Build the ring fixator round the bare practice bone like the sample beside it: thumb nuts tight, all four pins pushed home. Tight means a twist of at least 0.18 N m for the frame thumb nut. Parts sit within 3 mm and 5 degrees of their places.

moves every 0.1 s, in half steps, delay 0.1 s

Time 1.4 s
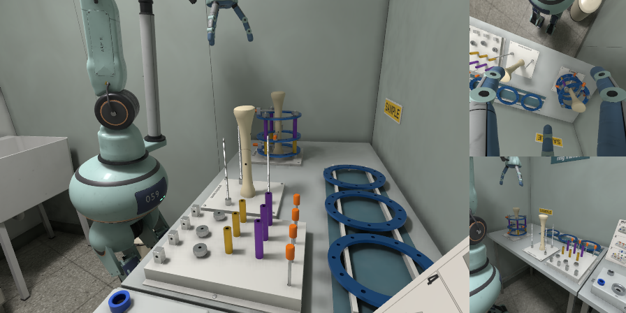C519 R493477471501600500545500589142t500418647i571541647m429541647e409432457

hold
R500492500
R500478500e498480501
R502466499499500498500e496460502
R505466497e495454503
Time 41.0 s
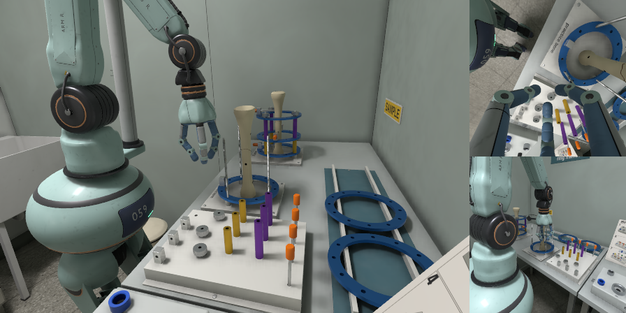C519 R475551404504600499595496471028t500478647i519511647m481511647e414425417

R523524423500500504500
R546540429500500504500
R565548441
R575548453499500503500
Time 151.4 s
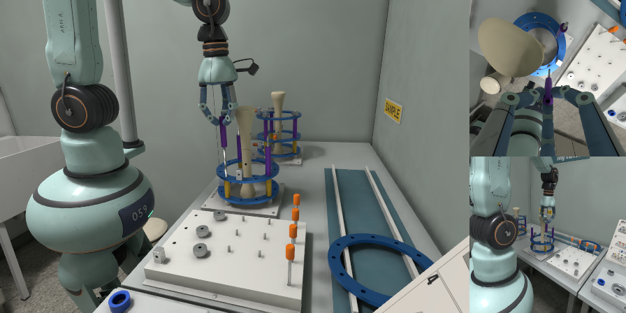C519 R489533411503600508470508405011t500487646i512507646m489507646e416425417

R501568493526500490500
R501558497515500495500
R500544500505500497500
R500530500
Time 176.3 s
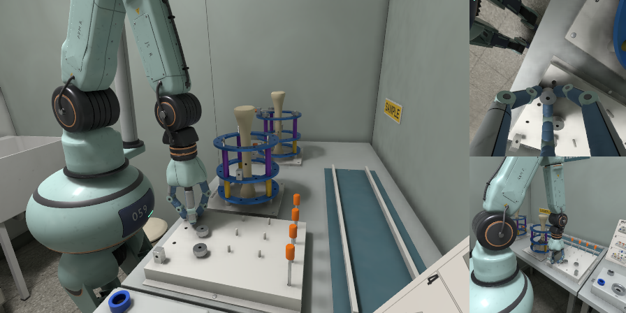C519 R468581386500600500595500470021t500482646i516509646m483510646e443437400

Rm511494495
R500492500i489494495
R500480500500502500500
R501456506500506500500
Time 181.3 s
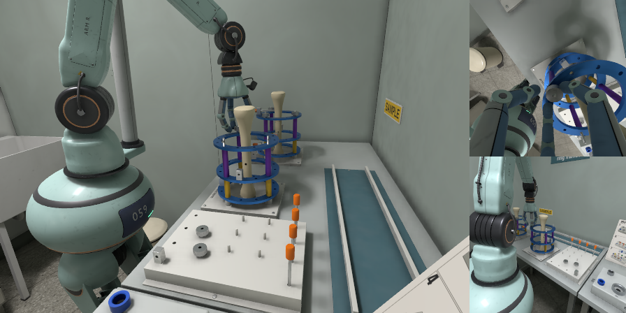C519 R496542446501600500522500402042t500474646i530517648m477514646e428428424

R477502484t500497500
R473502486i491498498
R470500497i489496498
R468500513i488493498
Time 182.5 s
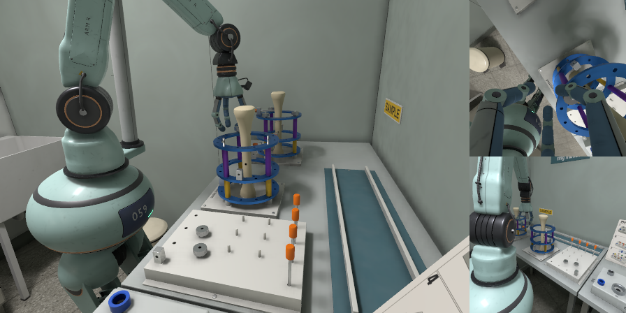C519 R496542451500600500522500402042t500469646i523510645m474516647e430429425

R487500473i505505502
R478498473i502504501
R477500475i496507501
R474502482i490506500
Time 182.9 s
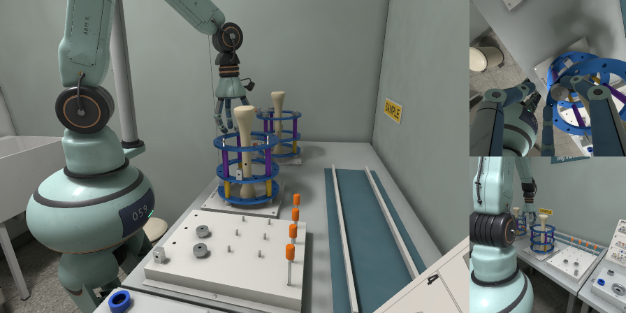C519 R494542445501600500522500403053t500469646i539513648m474516647e427428423

R467502496i486503498
R466500512i485498497
R472500524i486493497
R489500534i490493497
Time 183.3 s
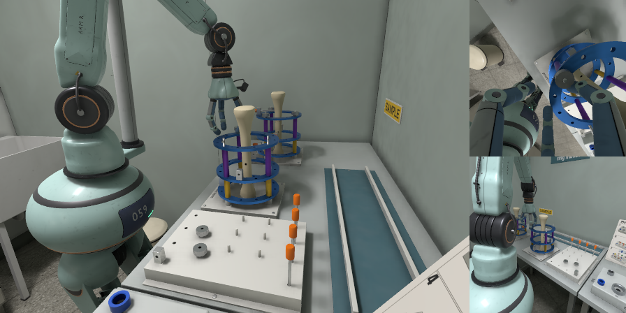C519 R488542445501600500522500402049t500469646i527523647m474516647e423427422

R506500537i494495498
R528502531i500495500
R541502521i505496502
R545502501i511499503
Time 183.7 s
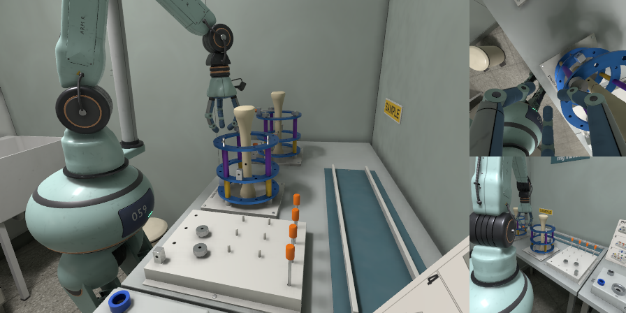C519 R489542451501600500522500402039t500469646i513516643m474516647e425427424

R540504481i514502504
R515504471i515504505
R490502469i512506504
R477500471i507505502
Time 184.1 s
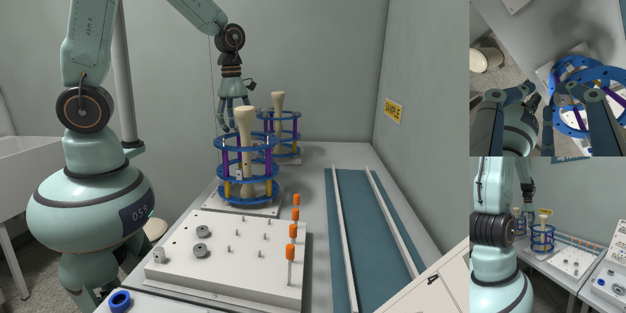C519 R497542449500600500522500402044t500469646i527510646m474516647e430429425

R477500475i502504501
R474502483i495503500
R469502495i489501499
R467500509i485499498
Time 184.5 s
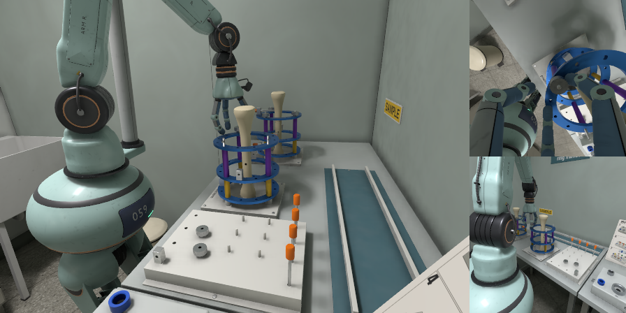C519 R492542444501600500522500403056t500469646i544518649m474516647e424427422

R469502523i480496497
R486502535i480490496
R504500542i484489496
R527500534i496490498
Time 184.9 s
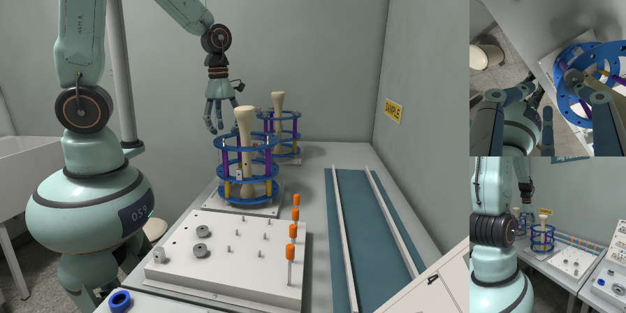C519 R487542448501600500521500402045t500469646i520521645m474516647e424427423

R542502518i503492500
R544504499i508496502
R538504482i510500503
R513502472i510504504
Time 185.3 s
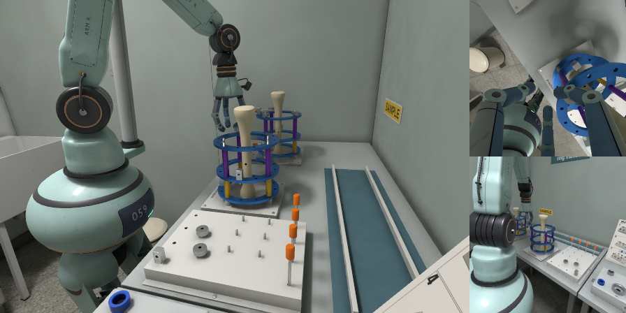C519 R495542451500600500522500402039t500469646i519509644m474516647e430429425

R488500470i508506503
R477498471i506506502
R476500474i499510501
R474502482i492510500
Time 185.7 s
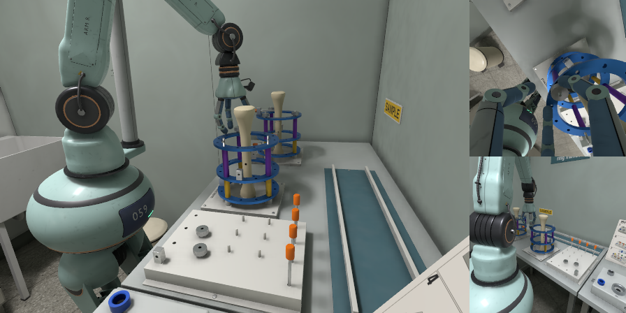C519 R495542445501600500523500403052t500469646i539510647m474516647e427428423

R466502494i486507499
R466502512i485500498
R472500524i485495498
R489500534i489494498
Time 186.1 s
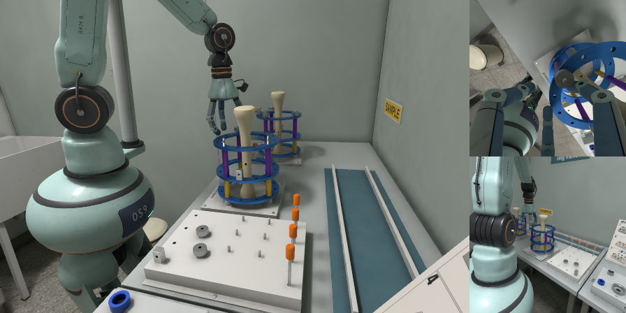C519 R489542444501600500522500402051t500469646i530524647m474516647e424427422

R507500539i492493498
R526502532i498492499
R537502522i505494501
R530502512i511497503
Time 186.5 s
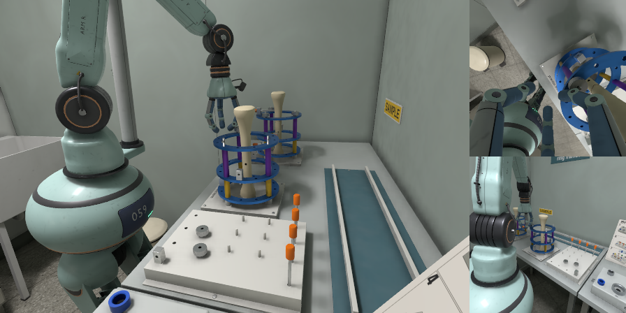C519 R490542451500600500521500402038t500469646i511516642m474516647e427428425

Ri514501505
Ri515501504
Ri512501503
R502500499i506501501
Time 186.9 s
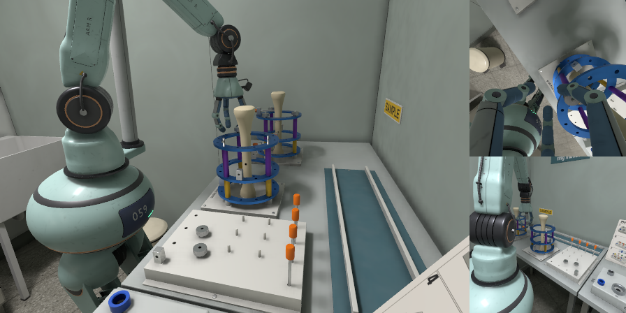C519 R493542452500600500522500402045t500469646i526514647m474516647e429428425

R515500491i500502500
R526500479i497501499
R511502473
R489500472
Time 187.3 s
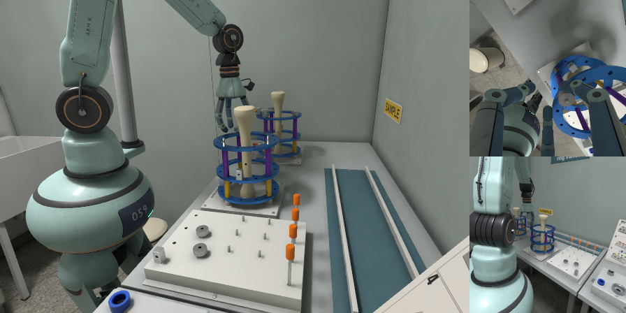C519 R497542449500600500522500402047t500469646i528515647m474516647e430429425

R478500473
R476500474i494502499
R473500484i489500499
R467502496i485499498
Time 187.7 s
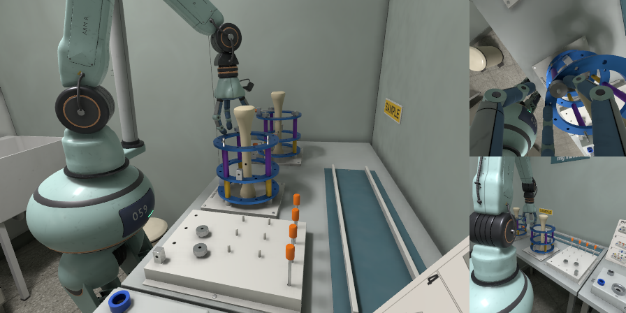C519 R494542444501600500522500403053t500469646i538517648m474516647e426427423

R466500512i483497497
R470500525i484493496
R488500535i490493497
R507500539i495495498
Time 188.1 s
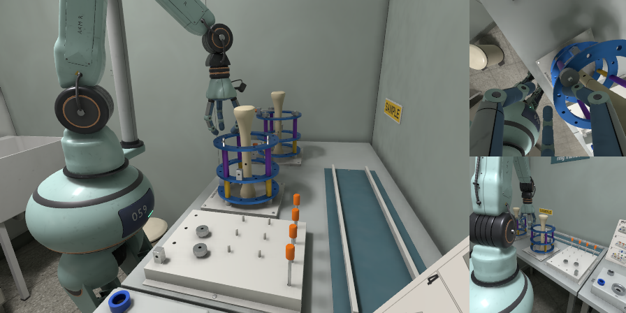C519 R487542447501600500522500402043t500469646i520519645m474516647e423427423

R527502529i500497500
R540502514i503499501
R543502497i508501503
R537504480i512502504
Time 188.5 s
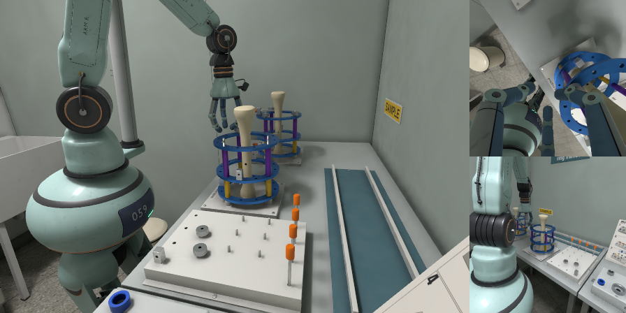C519 R493542452500600500522500402037t500469646i514511642m474516647e429429425

R513504472i513505504
R490502469i511507503
R479500470i508507503
R476502472
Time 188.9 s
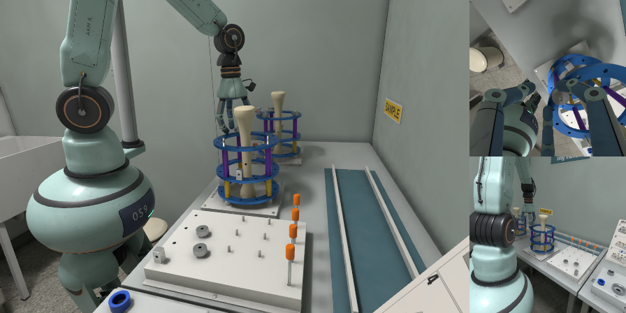C519 R496542448501600500522500403046t500469646i530508646m474516647e429429424

R473502480i495506500
R467502491i489504499
R467502509i484501498
R469502523i480497497
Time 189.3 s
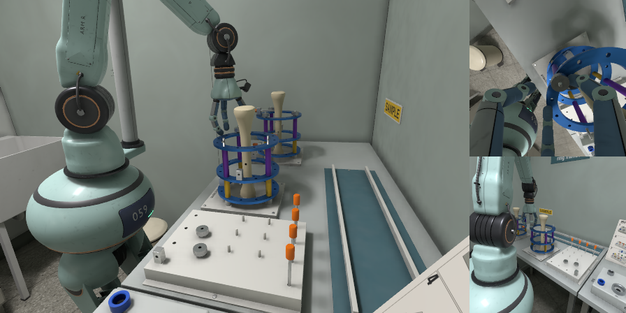C519 R490543444501600500522500402056t500469646i540524649m474516647e424427422

R485500534i482491497
R505500538i485489497
R523500534i486481496
R540502523i497484498
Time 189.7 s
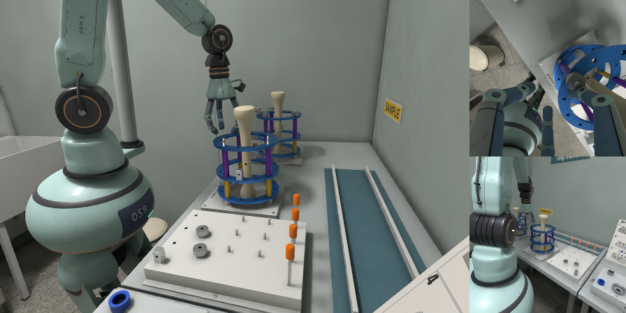C519 R489542450501600500521500402045t500469646i515526644m474516647e426427424

R545504501i505490501
R538504482i510496503
R515502471i514500505
R492502469i516506506
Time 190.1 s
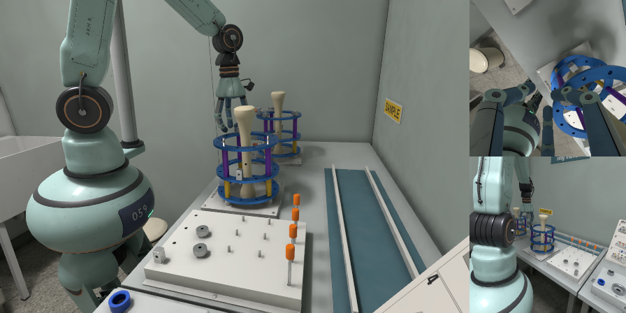C519 R496542450500600500522500402034t500469646i513504640m474516647e430429425

R481504469i517509506
R479504470i514518507
R475504476i510523507
R471506485i506529507
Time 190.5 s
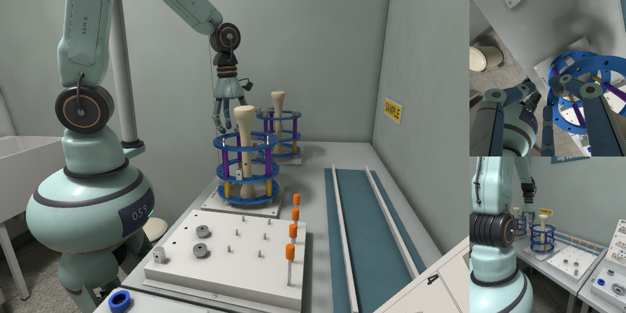C519 R493542446501600500523500403047t500469646i532493642m474516647e425427423

R470506497i502532506
R470508507i497532505
R484508518i491531504
R500508524i487528502
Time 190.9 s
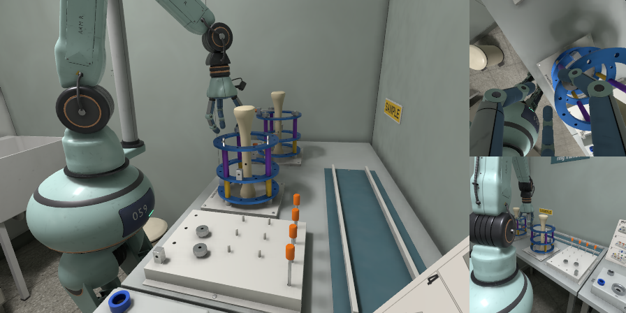C519 R488542448502600501524500403054t500469646i543505646m474516647e423427423

R522510518i487524501
R537508509i490519500
R542508491i496516500
R539506475
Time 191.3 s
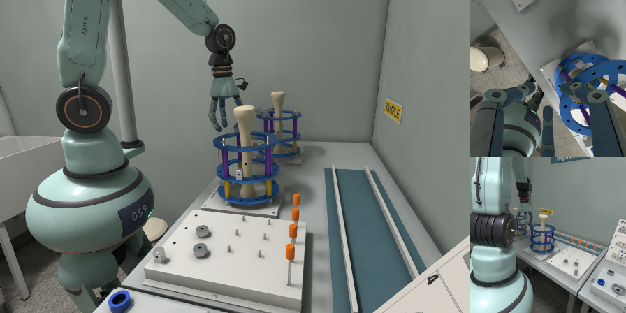C519 R493542453501600500523500403044t500469646i522518646m474516647e429428425

R515504466i503515501
R490502465i503514501
R483500479i499504500
Ri500493500
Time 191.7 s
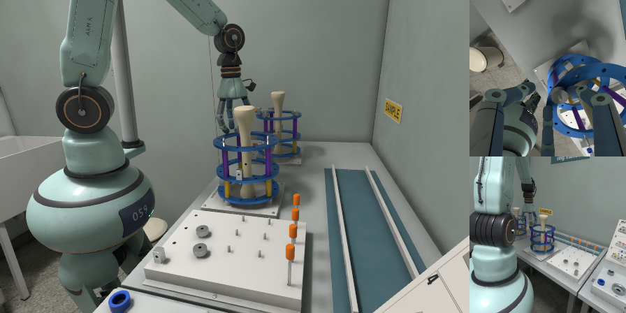C519 R495543446500600500522500403052t500469646i526531647m474516647e429428424

Ri500487500
Ri500486499
R501500497i500485499
R502498490i499485499
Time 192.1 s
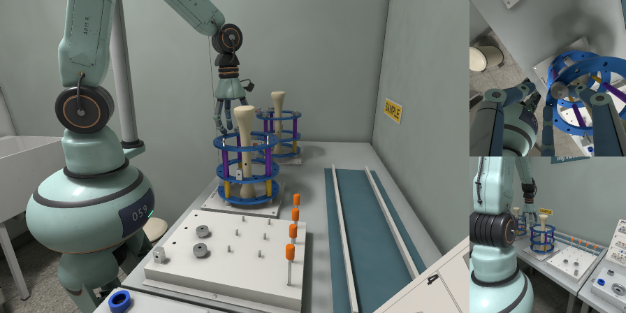C519 R495543446500600500522500402050t500469646i527526647m474516647e429428424

R506496484i498486498
R508490483i497489498
R507484486t500505500i499494499m504497500
R503480492500496500500i501500500
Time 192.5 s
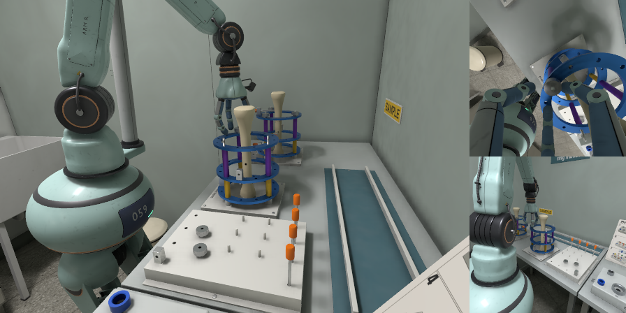C519 R496541443500600500522500402045t500469646i526514646m474515647e428428423

R502482499497490499500t500505500i501503501
R504490505495480498500t500502499i494499499m504498498
R507498506493470499500t500501500i496499500m501500500
R507502506491464500500t500501499i498499499m503499499
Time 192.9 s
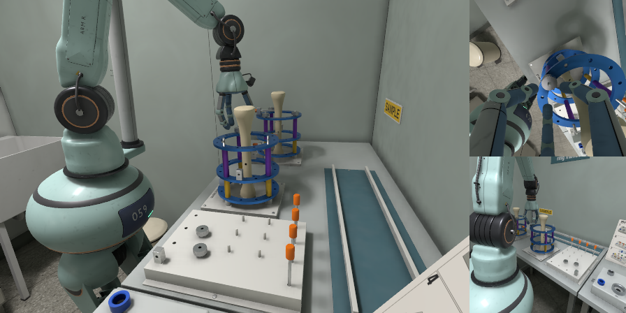C519 R497538442501600498533497405036t500474646i524514646m478512646e427428423

R508502507492464502500t500506499i495497498m507496498
R508502507492464502500t500501500i498499500m502499500
R508500507492462502500t500504499i493496498m506497498
R508500507492464502500t500497501i501501501m495502501
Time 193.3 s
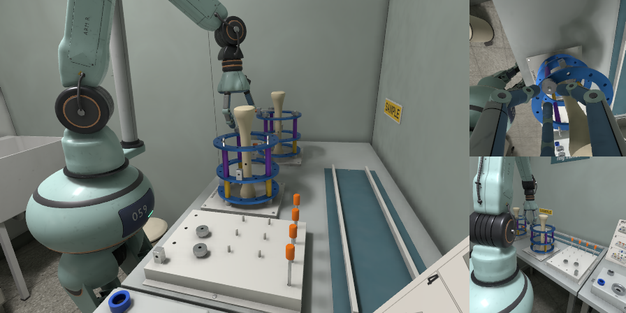C519 R499538444502600492557492418029t500477646i521512645m482510645e429429425

R507502506492466502500t500497501i502501501
R504506505494476501500m495503502
R502512504496484502500i502501501
R501518502
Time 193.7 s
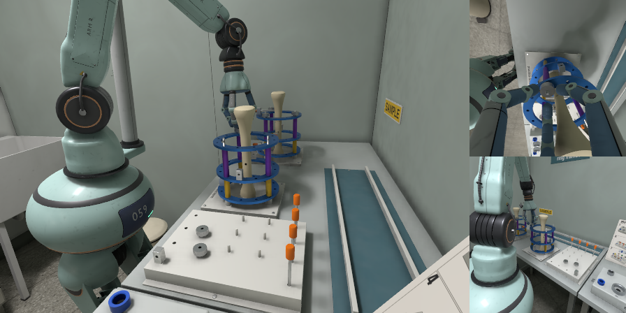C519 R500539445503599487573489432033t500475646i521512646m479512646e431429426

R500520500
R500514500
hold
hold
